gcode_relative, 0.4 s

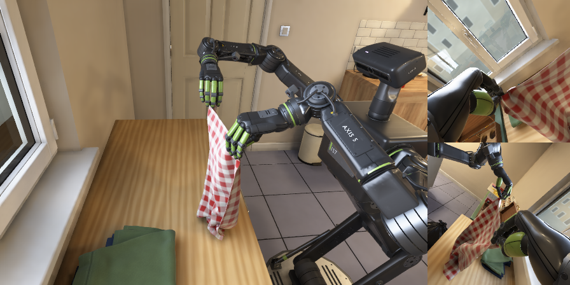R 527 -143 1223, 2 37 -93, 3 93 37, 0, tips 14 56 118, 22 46 122, 3 59 127, -13 50 122, -28 52 109. L 525 149 1221, 37 -4 -93, -92 8 -37, 0, tips 12 -52 119, 21 -54 125, 4 -58 126, -12 -50 122, -28 -52 109. Base. Camera 696 697 1574, -17 -84 -51, -98 17 5

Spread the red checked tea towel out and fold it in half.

T1 G91 G1 X-0.1 Y-4.2 Z-0.5 A0.2 B0.0 C0.0 S0.0
T2 G91 G1 X-0.2 Y-4.1 Z0.3
M100 (base) -2.6 -87.7 0.1
